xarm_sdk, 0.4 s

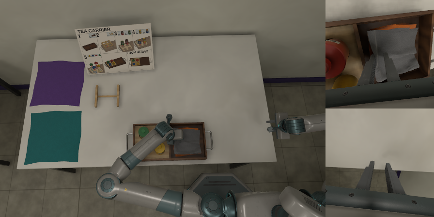R 478 -158 91, 26 1 -97, 97 4 26, 31. L 411 353 43, 1 -29 -96, 1 -96 29, 22. Base. Camera 141 436 1417, 32 0 -95, -1 -100 0
right.set_servo_cartesian([477.6, -158.2, 91.5, 165.2, 0.1, 92.4])
right.set_gripper_position(203)
left.set_servo_cartesian([411.3, 352.9, 43.0, 163.2, -0.1, 0.9])
left.set_gripper_position(149)
base.move(0.0, 0.0, 0.0)

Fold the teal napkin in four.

right.set_servo_cartesian([477.4, -158.3, 92.4, 165.2, 0.1, 92.4])
left.set_servo_cartesian([411.7, 356.7, 77.0, 166.9, -0.1, -0.1])
